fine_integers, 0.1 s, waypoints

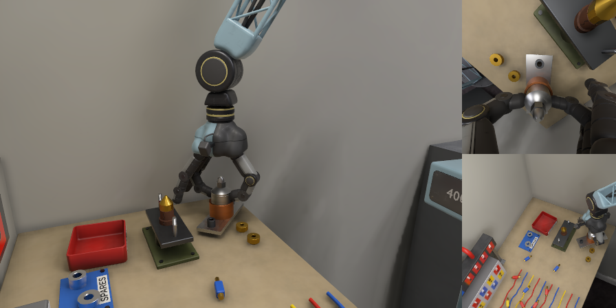R 507 -340 61, 0 0 -100, 81 -59 0, 38, tips 0 -33 158, 30 95 176, 0 28 160, -30 105 172. Camera 666 325 368, -25 -92 -29, -97 26 0
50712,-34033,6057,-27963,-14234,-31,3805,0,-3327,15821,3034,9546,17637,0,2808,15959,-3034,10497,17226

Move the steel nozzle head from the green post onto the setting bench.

50722,-34011,5390,-27892,-14371,-231,2402,0,-863,14565,3034,9536,17644,0,-1004,13467,-3034,10742,17073
